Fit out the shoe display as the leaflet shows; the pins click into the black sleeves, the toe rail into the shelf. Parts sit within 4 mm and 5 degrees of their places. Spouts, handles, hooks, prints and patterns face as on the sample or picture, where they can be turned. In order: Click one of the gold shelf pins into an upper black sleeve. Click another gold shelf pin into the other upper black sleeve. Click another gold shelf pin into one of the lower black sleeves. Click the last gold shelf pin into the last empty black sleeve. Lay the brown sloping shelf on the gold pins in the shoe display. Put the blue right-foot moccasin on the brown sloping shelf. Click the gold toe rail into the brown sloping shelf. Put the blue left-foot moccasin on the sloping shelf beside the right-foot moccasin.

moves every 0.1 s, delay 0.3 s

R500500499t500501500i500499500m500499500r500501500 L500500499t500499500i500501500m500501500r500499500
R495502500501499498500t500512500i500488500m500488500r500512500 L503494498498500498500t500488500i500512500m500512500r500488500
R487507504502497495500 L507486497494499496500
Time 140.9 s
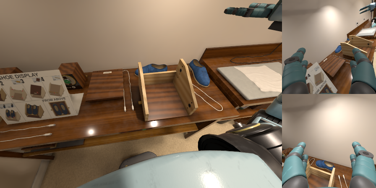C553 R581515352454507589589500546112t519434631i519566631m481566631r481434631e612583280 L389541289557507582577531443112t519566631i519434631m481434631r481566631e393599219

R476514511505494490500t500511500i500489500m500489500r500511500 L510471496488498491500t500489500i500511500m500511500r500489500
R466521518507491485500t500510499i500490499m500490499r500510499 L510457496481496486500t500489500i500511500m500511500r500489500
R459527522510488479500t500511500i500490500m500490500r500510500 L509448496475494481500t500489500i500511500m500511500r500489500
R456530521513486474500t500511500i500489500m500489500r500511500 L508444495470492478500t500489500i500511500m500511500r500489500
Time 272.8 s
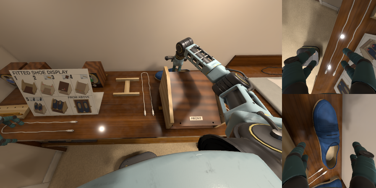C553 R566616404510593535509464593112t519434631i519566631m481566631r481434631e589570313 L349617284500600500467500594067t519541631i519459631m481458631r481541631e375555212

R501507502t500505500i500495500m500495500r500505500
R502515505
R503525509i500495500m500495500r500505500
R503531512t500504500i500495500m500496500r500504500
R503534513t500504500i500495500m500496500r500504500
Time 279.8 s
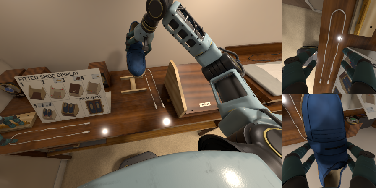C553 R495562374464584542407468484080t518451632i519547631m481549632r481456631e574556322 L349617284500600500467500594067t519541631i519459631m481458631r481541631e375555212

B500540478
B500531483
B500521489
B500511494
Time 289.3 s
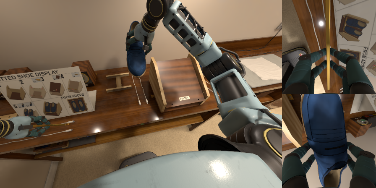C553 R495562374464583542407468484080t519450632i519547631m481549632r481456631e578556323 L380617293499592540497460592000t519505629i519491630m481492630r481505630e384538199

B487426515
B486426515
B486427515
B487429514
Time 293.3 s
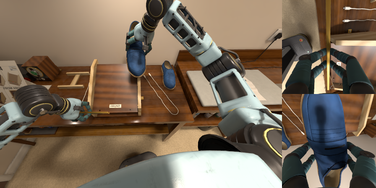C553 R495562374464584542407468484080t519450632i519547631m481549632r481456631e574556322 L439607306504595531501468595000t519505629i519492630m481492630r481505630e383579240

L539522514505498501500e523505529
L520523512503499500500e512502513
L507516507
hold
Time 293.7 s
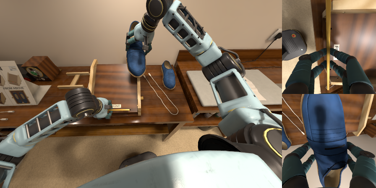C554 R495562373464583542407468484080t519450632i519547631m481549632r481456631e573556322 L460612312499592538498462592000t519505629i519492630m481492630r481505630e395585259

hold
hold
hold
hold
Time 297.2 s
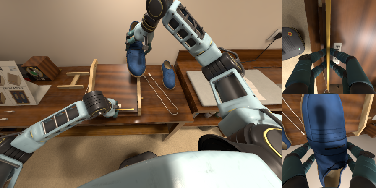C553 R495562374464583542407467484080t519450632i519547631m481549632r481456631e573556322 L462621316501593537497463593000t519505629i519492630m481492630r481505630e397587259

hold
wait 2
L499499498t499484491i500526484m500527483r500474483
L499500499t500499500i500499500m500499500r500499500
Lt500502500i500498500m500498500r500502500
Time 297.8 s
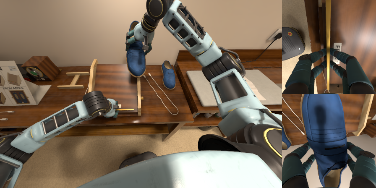C554 R495562373464583542407468484080t519450632i519547631m481549632r481456631e574556322 L462621316501593537497463593000t519506629i519491630m481491631r481506630e397587258

Lt500504500i500497500m500497500r500504500
Lt500511500i500491500m500491500r500513500
R498499497 L500499498t499527500i500475500m500476499r500528499
R493500493 L500492495t499528501i500472500m500472499r500530500
R485501487 L501484491t499519501i500481500m500480500r500520500
R474499478 L500477488i500492500m500491500
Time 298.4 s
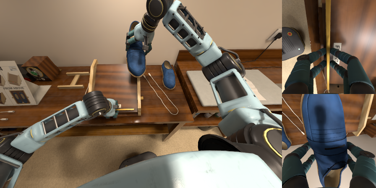C553 R495562373464583542407468484080t519450632i519547631m481549632r481456631e574556322 L462621316500593537497463593022t519518630i519480631m481481631r481518631e397587259

R463496470500500501500 L496474487499500500500
R454490463 L485477487498500500500t500501500
R447487459500500502500 L471483486497500500500
R446491458 L452491484496499500500
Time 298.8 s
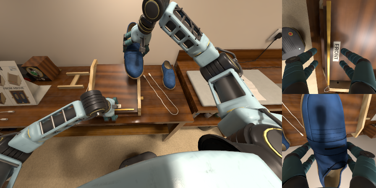C554 R489562369464584542407468485080t519450632i519547631m481549632r481456631e569556323 L462616314500593538497462593059t518537631i519462631m481462631r481537631e396586259

R446498460 L436496482494498501500
R449512463 L425501481493498501500
R452524468501499500500 L421503480494499501500
R457539473 L419506479498500501500
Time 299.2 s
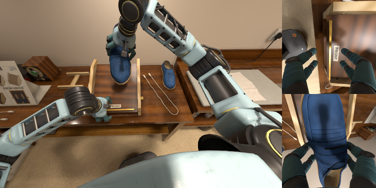C553 R472560356463583541407466485080t519450632i519547631m481549632r481456631e555553324 L451611309500594534497466594060t518538631i519462631m481462631r481538631e387581249

R463549478501499499500e476516495 L420508478502500500500
R472554485501499499500 L423510481505501500500
R482552492501499499500 L429510484507501500500
R491543498 L442507488506501501500
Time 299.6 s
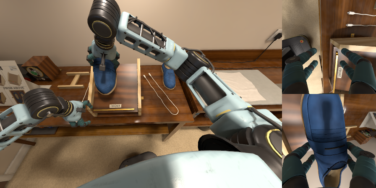C553 R455569346463583542407467485080t519450632i519547631m481549632r481456631e544557323 L424612303500596529496471596060t518538631i519462631m481462631r481538631e376567223

R498533503 L457504491505500501500
R502519503 L476501495
R503508502501500500500
hold
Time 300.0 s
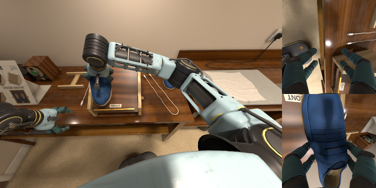C553 R448587344464583542407468484080t519451632i519547631m481549632r481456631e541563322 L400616298501593535497465593060t518538631i519462631m481462631r481538631e377549206

hold
hold
hold
hold
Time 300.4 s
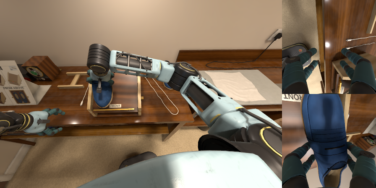C553 R448590344464583542407468483080t519450632i519547631m481549632r481456631e542565322 L396616297501593537497463593060t518538631i519462631m481462631r481538631e377547205

L502499499
R503497499 L503499499
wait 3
R501506502501500500500
R501513505502500500500
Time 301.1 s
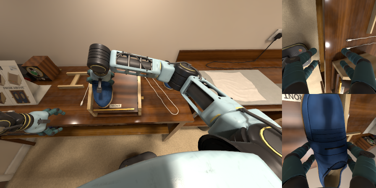C553 R448590344464583542407468483080t519450632i519547631m481549632r481456631e542564322 L396616297500593537497463593060t518538631i519462631m481462631r481538631e377547205

R501518506
R502517505502500500500 L502499500
R502514504
R502511502
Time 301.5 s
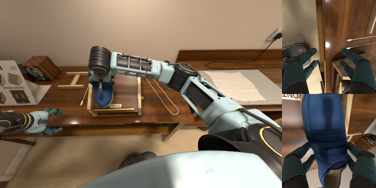C553 R448594346464583543407469483080t519450632i519547631m481549632r481456631e542566322 L396616297501593537497463593060t518538631i519462631m481462631r481538631e377547205

R502505501
hold
hold
R502502499500500500500t500521500i500467496m500468497r500532495
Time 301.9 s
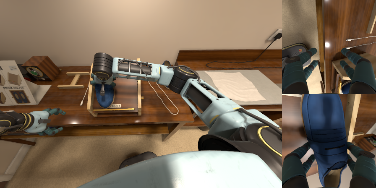C553 R448599347464583544407469483080t519451632i519547631m481549632r481456631e543568321 L396616298500593537497463593060t518538631i519462631m481462631r481538631e377547205

R502503498t500499500i500499500m500499500r500499500
Rt500498500i500502500m500502500r500498500
Rt500496500i500503500m500503500r500496500
Rt500492500i500508500m500508500r500487500
R501499500t500491500i500509500m500509500r500485500
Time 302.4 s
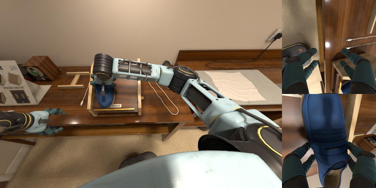C553 R448599347465583544406469483084t519449631i519549631m481551631r481455631e543569321 L396616298500593537497463593060t518538631i519462631m481462631r481538631e377548205

R503491496t500496500m500506500r500490500
R505482491i500503500m500501500
R508473487
R509468486
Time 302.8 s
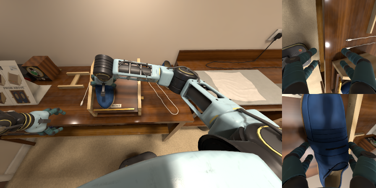C553 R448599347465583543406469483101t519440631i519557631m481559632r481443632e543568321 L396616298501593537497463593060t518538631i519462631m481462631r481538631e377548205

R511467487
R515470490
R527476499499500499500
R540483509
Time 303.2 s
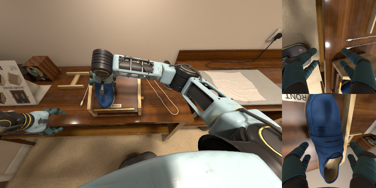C553 R450590343464583544407469483102t519441632i519559631m481559632r481441631e544565322 L396616298501593537497463593060t518538631i519462631m481462631r481538631e377548205

R555490520498501498500e546496504
R566494528498501498500
R572499534497501497500
R574501537497501496500
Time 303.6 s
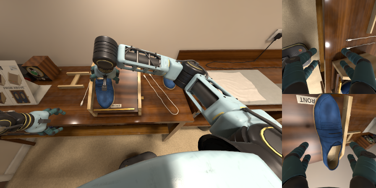C553 R460583344465583543406469483102t519441632i519559631m481559632r481441631e554563324 L396616298501593537497463593060t518538631i519462631m481462631r481538631e377548205

R573504539496502495500
R572505540496502494500
R571508542496502493500
R571509543497502492500
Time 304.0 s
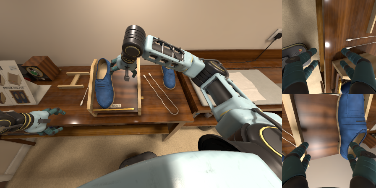C553 R483582355468586541405472485101t519441632i519559631m481559632r481441631e574563321 L396616298501593537497463593060t518538631i519462631m481462631r481538631e377547205

R570511543498503491500
R568513543498503491500
R567515544499503491500e515494493
R566518545499503491500e512494494
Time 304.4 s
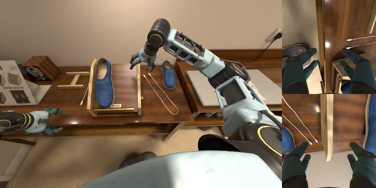C553 R511585372477590537403480488101t519441632i519559631m481559632r481441631e586562317 L396616298501593537497463593060t518538631i519462631m481462631r481538631e377548205

R564522545500503491500
R563525545501503492500
R561530544502502492500
R559534543502502493500
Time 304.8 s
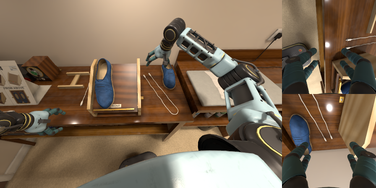C553 R531591386486592535401488491101t519441632i519559631m481559632r481441631e591561314 L396616298500593537497463593060t518538631i519462631m481462631r481538631e376548205

R551537539502501494500
R542538533501501496500
R527536522501501497500
R514531513
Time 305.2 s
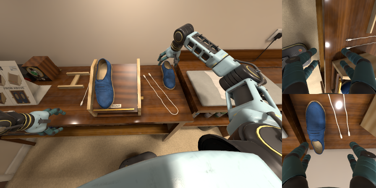C553 R552601401494593536400497493101t519441632i519559631m481559632r481441631e590563314 L396616298500593537497463593060t518538631i519462631m481462631r481538631e376548205

R505520506
hold
R500502499501500499500
hold
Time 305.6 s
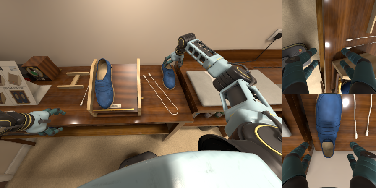C553 R561613409497593536400499494101t519441632i519559631m481559632r481441631e586566316 L396616298500593537497463593060t518538631i519462631m481462631r481538631e376548205

hold
R500507501t500497500i500503500m500503500r500497500
R499516503 L500500499
R499526504501500500500
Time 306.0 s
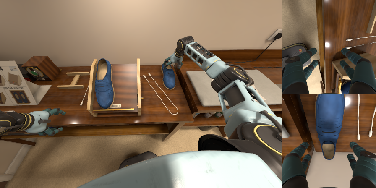C553 R561615409498593537400500494101t519441632i519559631m481559632r481441631e587566316 L396616298500593537497463593060t518538631i519462631m481462631r481538631e376548205

R499533505
R500537505
R499536505
R500531503
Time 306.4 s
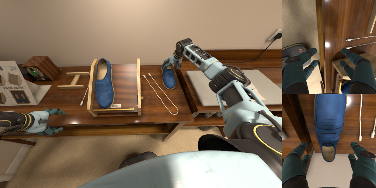C553 R561621411498593537400500494107t519438632i519562631m481562632r481438631e584569316 L396616298500593537497463593060t518538631i519462631m481462631r481538631e376548205

R500523502
R500513501
hold
R500501499
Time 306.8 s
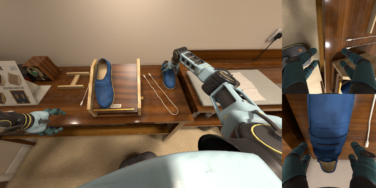C553 R561633412498593538400500494108t519438632i519562631m481562632r481438631e578572317 L396616298500593537497463593060t518538631i519462631m481462631r481538631e376548205

hold
hold
hold
hold
R499499498
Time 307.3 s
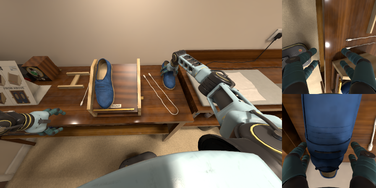C553 R561636413498593538400500494108t519438632i519562631m481562632r481438631e577573318 L396616298500593537497463593060t518538631i519462631m481462631r481538631e376548205

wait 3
Rt500505500i500494500m500495500r500505500
Rt500511500i500488500m500489500r500511500
Ri500488500r500511500
Rt500510499i500489499m500490499r500510499
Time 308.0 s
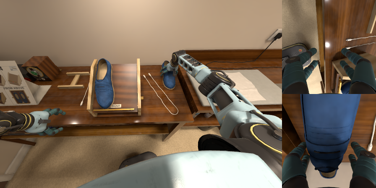C553 R561636413498593538400501494107t519438632i519562631m481562632r481438631e577573318 L396616298500593537497463593060t518538631i519462631m481462631r481538631e376548205

Rt500497499i500489499m500490499r500510499
Ri500488500m500490500r500511500
Rt500495500i500500501m500488500r500499500
Rt500511501i500487501m500490500r500513501
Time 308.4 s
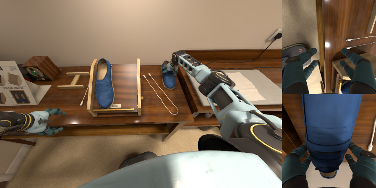C553 R561636413498593538400501494084t519449631i519549631m481550631r481450631e577573317 L396616298500593537497463593060t518538631i519462631m481462631r481538631e376548205

Rt500529499i500463494m500468494r500538495
Rt500543494i500444481m500449482r500558483
Rt500543491i500439475m500444476r500562477
Rt500542492m500443476r500560478
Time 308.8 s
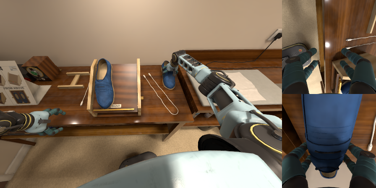C553 R561636413498593538400500494081t519448631i519545631m481542631r481451631e577573318 L396616298500593537497463593060t518538631i519462631m481462631r481538631e377548205

hold
hold
R500490498
R500480498
R500467497
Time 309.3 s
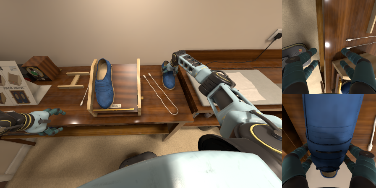C553 R561636413498592538400500494078t519451631i519545631m481541631r481454631e578573318 L396616298500593537497463593060t518538631i519462631m481462631r481538631e376548205

R499460495
R493457489500500501500e515485499
R485458482499501502500e517486496
R474458472498501503500e519488494
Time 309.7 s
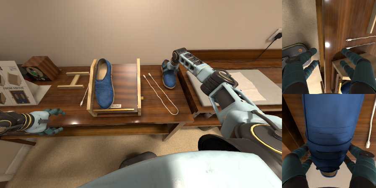C554 R560629412498593538400501494078t519451631i519545631m481542631r481454631e581570317 L396616297500593537497463593060t518538631i519462631m481462631r481538631e376547204

R466456464498502504500e518489494
R460453459498502505500
R458450456497502505500
R457449456496503507500
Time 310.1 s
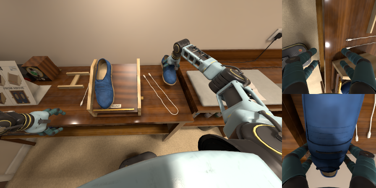C553 R554615406497593537400498495078t519451631i519545631m481542631r481454631e588566315 L396616297500593537497463593060t518538631i519462631m481462631r481538631e376547204

R458448457495503508500
R458448459495504510500
R458448459495505511500
R456449459495506512500
